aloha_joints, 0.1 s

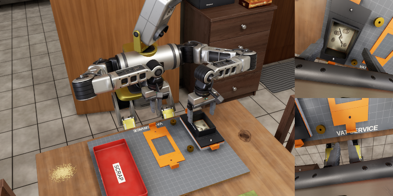R joints 110 25 -87 124 -69 89 -87, 284 -42 104, 0 0 -100, 11 -99 0, 20. L joints 102 35 -83 104 102 -100 79, 410 116 115, 0 0 -100, 14 -99 0, 98. Torso joints 221. Base. Camera 1303 -369 968, -77 22 -60, 31 95 -5
[1.772, 0.609, -1.454, 1.820, 1.788, -1.753, 1.385, 0.89, 1.921, 0.436, -1.523, 2.162, -1.201, 1.552, -1.516, 0.18, 0.221, 0.000, 0.000, 0.000]

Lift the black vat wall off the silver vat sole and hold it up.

[1.766, 0.640, -1.439, 1.857, 1.796, -1.764, 1.299, 0.90, 1.928, 0.456, -1.523, 2.180, -1.193, 1.552, -1.467, 0.17, 0.221, 0.000, 0.000, 0.000]
